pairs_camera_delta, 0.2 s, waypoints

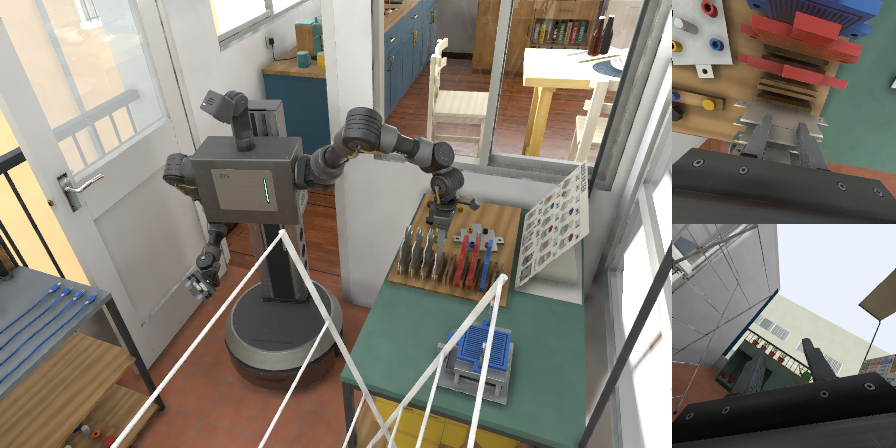R -500 234 1675, 3 4 -100, -66 -75 -5, 50. L 334 47 1482, 7 80 59, -37 57 -73, 35. Base. Camera 1862, -6 -80 -59

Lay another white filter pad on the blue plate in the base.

R: position x=+0 y=+0 z=+0 | L: position x=-1 y=-4 z=-6 rotation rx=+0.0 ry=+0.0 rz=+0.1 grip=-35 | base forward=+0 left=+0 turn_left=+0.0
